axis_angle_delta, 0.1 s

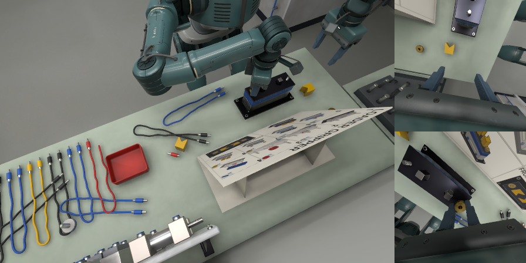R 395 -69 117, 0 1 -100, 81 -59 0, 24. L 383 195 147, 0 0 -100, -100 0 0, 71. Base. Camera 693 -380 667, -39 13 -91, 40 92 -4

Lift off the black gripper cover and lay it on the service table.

right position: 0.0 0.0 0.4; gripper: 0.0
left position: 0.0 0.0 0.0
base: 0.0 0.0 0.0
